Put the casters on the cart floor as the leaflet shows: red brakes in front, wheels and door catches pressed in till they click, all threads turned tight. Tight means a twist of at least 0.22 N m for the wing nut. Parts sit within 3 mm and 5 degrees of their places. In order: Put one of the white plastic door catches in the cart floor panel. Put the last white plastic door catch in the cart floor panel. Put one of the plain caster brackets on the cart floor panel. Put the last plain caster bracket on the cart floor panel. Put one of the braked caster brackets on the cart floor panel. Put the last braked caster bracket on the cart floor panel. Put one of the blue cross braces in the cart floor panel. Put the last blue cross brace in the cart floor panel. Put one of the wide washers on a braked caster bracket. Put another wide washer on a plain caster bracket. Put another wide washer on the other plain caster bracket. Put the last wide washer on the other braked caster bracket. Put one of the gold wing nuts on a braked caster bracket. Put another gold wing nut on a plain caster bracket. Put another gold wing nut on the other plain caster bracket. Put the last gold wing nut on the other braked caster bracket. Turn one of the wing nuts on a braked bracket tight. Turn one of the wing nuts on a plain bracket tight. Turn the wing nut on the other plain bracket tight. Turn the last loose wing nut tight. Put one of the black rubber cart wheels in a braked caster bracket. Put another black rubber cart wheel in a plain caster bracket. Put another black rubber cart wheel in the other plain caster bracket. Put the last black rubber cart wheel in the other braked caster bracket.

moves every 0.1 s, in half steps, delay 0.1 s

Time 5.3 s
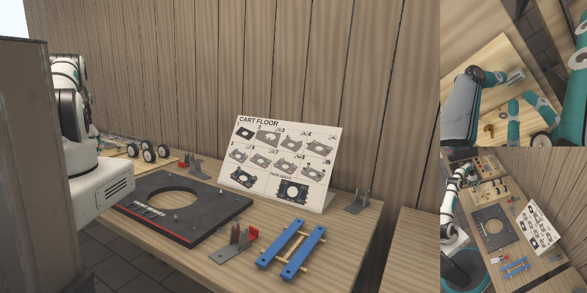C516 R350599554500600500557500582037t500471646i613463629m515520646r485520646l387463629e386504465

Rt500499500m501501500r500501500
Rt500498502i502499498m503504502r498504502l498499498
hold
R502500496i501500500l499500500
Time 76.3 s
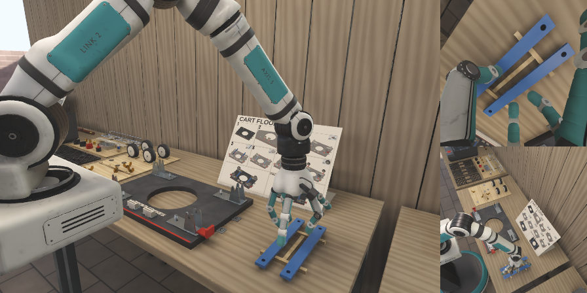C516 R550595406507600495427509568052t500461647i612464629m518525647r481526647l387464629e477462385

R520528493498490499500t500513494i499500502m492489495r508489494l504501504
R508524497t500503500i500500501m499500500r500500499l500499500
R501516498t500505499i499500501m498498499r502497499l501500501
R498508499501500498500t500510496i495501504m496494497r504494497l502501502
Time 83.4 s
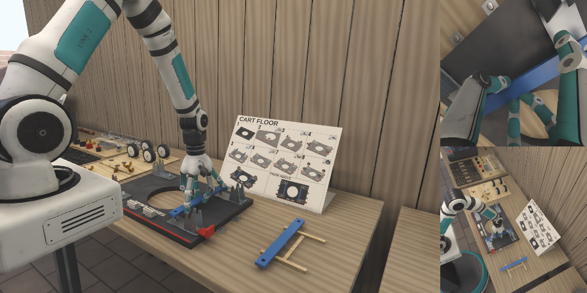C516 R485601454506600496420507560021t500480646i589471645m510515645r490515645l400468640e449454409

R499512497
R501512498
R500512500
R500512500
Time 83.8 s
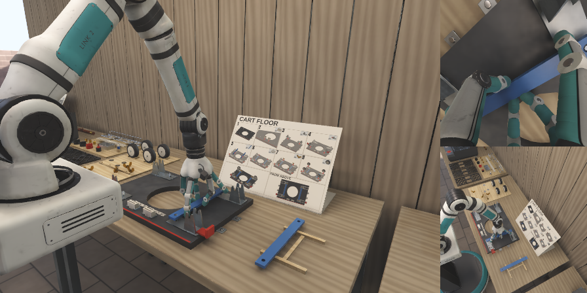C516 R485604453506600496420507560021t500479646i589471645m510514645r490514645l400468640e450456411

R501512498
R499512497
hold
hold
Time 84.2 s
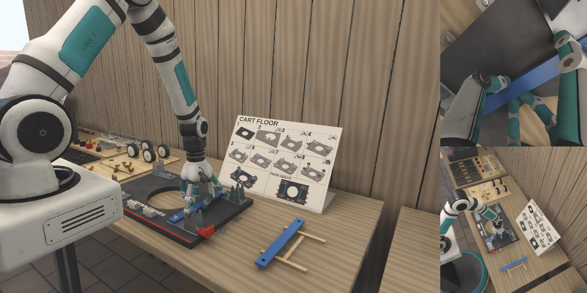C516 R485606453506600496420507560021t500479646i589471645m510514645r490514645l400468640e451457412

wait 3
R501502498t500534475r494475488
hold
R503502499
hold
hold
R499500497t500528481m503479490r496479491
Rt500512494m501492497r501494497
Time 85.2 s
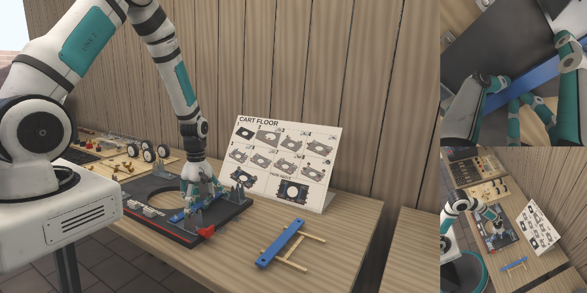C516 R485606453506600496420507560021t500479646i590471645m510514645r490514645l400468640e451457412

R501498498t500499500m501500500r499500500
R500494500m501500500r499500500
R500480500m501500500r498500500
R502460496t500500499
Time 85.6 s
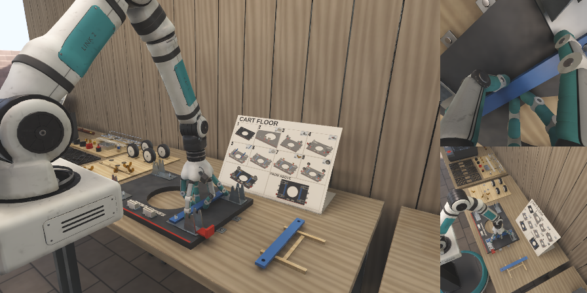C516 R485606453506600496420507560025t500477647i590471645m511516645r490516645l400468640e451457412

R514434486t500499499m502502499r498502499
R531420476t500493500i511497494m505506500r495507500l494498496
R564438455501500503500i513496492m505507501r495507501l494498495
R594470435i513496492m504506502r496506502l495498496
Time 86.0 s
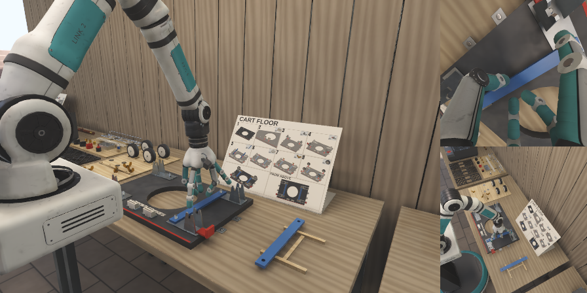C516 R488592451507600496420507560029t500475646i591470644m513517645r487518645l399467639e447450403

R606492427501500503500i512496491r497503501l496498497
R606502425503500503500i510496492l490497491
R608508425503500503500i509497493m501501500l492497493
R609512424501500503500
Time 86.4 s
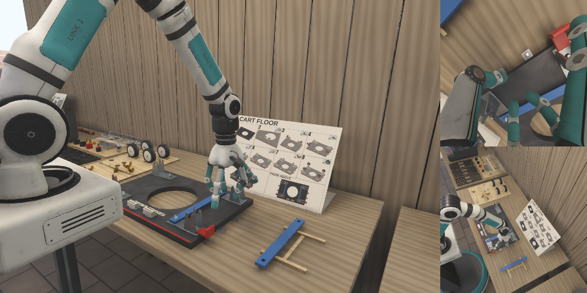C516 R510588436504600498420504560041t500471646i607465634m516523647r483523646l394465635e455450395

R608514425501500503500l497499497
R605520428501500503500
R592534434
R574546446500500500500l497499497
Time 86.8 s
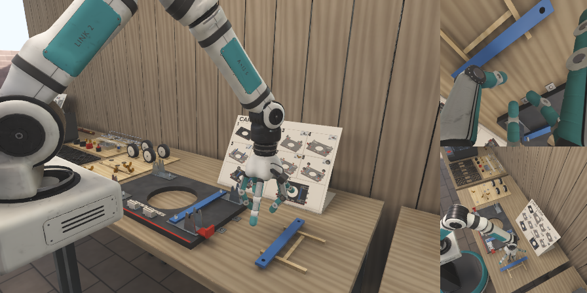C516 R533591420500600500420500560042t500471646i613463629m517524646r483523646l389464631e469456389

R543546470
R512538492
R497520501
R497508501
